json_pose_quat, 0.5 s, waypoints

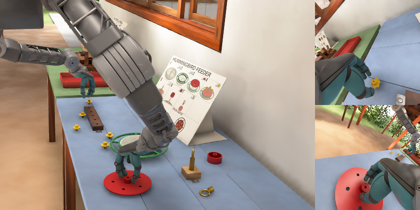R 275 -257 31, -1 3 -100, -26 96 3, 31, tips 15 23 124, 24 70 125, 6 68 125, -10 40 66. L 470 497 52, 3 1 -100, -87 -50 -4, 31, tips 15 -24 124, 24 -70 125, 6 -70 125, -10 -41 66. Base. Camera -281 -1199 640, 54 78 -32, 83 -55 6
{"right": {"position": [0.275, -0.257, 0.031], "rotation": [0.001, 0.133, -0.991, -0.016], "gripper": 0.031, "thumb": [0.015, 0.023, 0.124], "index": [0.024, 0.070, 0.125], "middle": [0.006, 0.068, 0.125], "ring": [-0.010, 0.040, 0.066]}, "left": {"position": [0.470, 0.497, 0.052], "rotation": [0.015, -0.865, 0.501, -0.011], "gripper": 0.031, "thumb": [0.015, -0.024, 0.124], "index": [0.024, -0.070, 0.125], "middle": [0.006, -0.070, 0.125], "ring": [-0.010, -0.041, 0.066]}, "base": [0.000, 0.000, 0.000]}

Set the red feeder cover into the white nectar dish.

{"right": {"position": [0.275, -0.257, 0.028], "rotation": [0.000, 0.133, -0.991, -0.016], "gripper": 0.016, "thumb": [0.015, 0.031, 0.124], "index": [0.024, 0.063, 0.125], "middle": [0.006, 0.059, 0.125], "ring": [-0.010, 0.040, 0.065]}, "left": {"thumb": [0.015, -0.023, 0.124], "index": [0.023, -0.070, 0.126], "ring": [-0.010, -0.041, 0.067]}}
